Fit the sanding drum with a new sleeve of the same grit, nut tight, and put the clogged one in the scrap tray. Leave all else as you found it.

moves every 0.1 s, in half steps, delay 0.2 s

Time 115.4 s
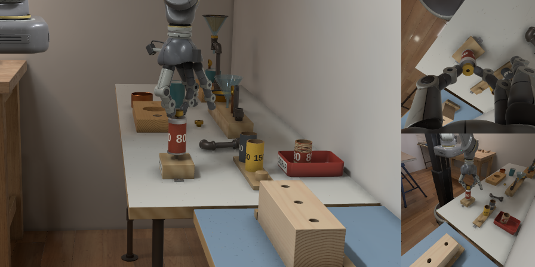C514 R489584663500600500571500571024t500475675i530599675m500522678r470599675e428437663

R500500500500604500500
R499500499500604500500
R499500499500604500500
R500500500500604500500e509498530
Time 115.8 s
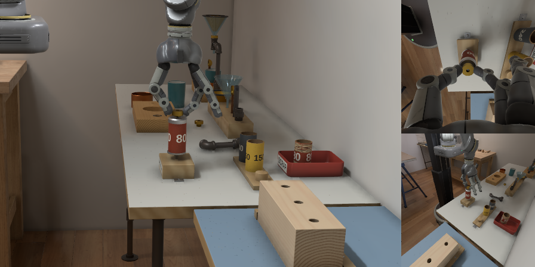C514 R489584663500600500600500497024t500475675i530598676m500522678r470598676e431436672

R499500501500604500500
R497500500500604500500
R499500501500604500500
R499500501501604501500
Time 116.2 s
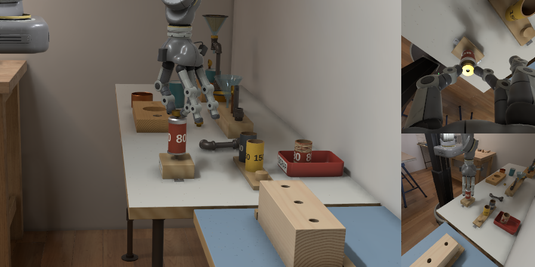C514 R489584663500600500566500425024t500475675i530598676m500522678r470598676e433435679

R499500501501604501500
R499500501499604501500
R499500501499604501500
R499500501500604500500e510506534
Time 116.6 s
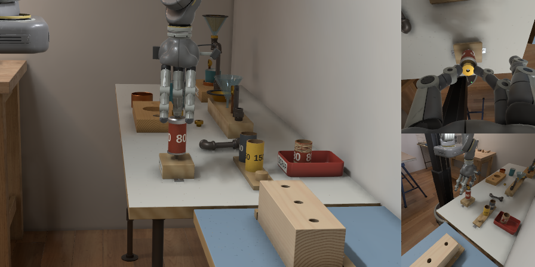C514 R489584663500600501491501400024t500475675i530598676m500522678r470598676e435436687

R499500501500604500500
R499500501500604500500
R499500501500604500500
R499500501499604501500
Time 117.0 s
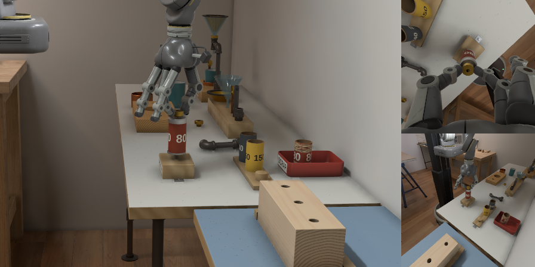C514 R489584663500600501421501438024t500475675i530598676m500522678r470598676e438437696

R500500500499604501500
R500500500500604500500e511518544
R499500501500600500500
R500500500500586500500
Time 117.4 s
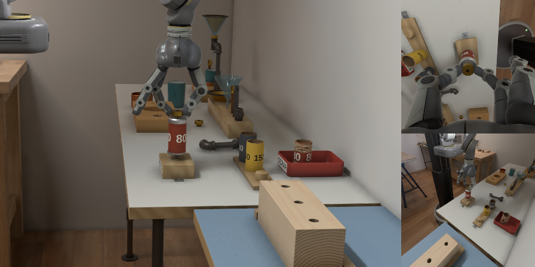C514 R489585663500600500401500515024t500475675i530598676m500522678r470598676e441441707

R500500500499566501500
R500500500499536501500
hold
R500500500500500500500
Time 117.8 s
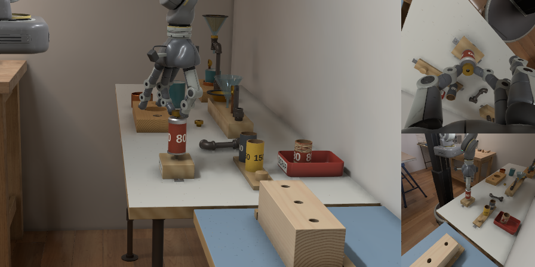C514 R489584663500600500432500573024t500475675i530598676m500522678r470598676e443446716

hold
Rt500508497i500501499m500488496r500500499
Rt500503499i500500499m500496499r500500499
R500500500500494500500t500499500i500500501m500501500r500501500
R500500500500472500500t500498500i500500501m500502500r500501500
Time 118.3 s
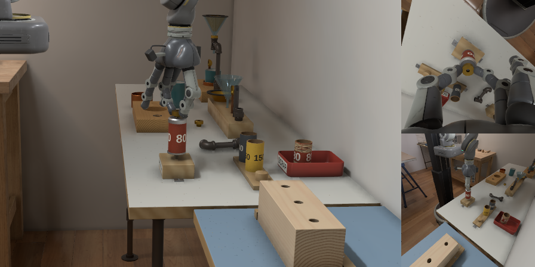C514 R489585663500600500435500576024t500475675i530598675m500522678r470597675e444446717

R500500500500446500500t500497500m500503500
R500500500500420500500t500496500i500498500m500504500
R500500500500404500500t500494500i500515490m500505500r500512493
R499500499501396499500t500496500i500526483r500516490
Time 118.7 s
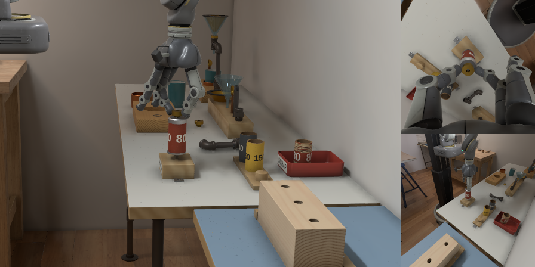C514 R489585663500600500415500553030t500472676i530596677m500525678r470598675e443445714

R500500500501394499500i500523484r500516490
R500498500500396500500i500515489r500513490
R500498500500396500500r500511491
R500500500500396500500i500506495r500505495
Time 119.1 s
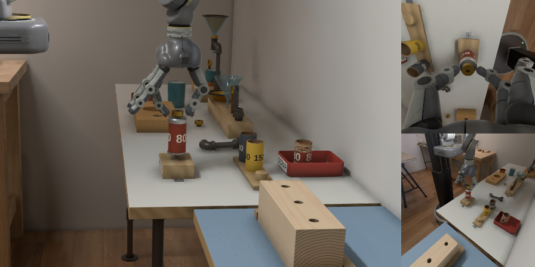C514 R489585663500600500403500475038t500468676i530613667m500530678r470615665e440440704

R500500500500396500500r500509492
R500500500500396500500i500505496
R500500500501398501500i500505496
R500500500501396501500i500505496e488492451
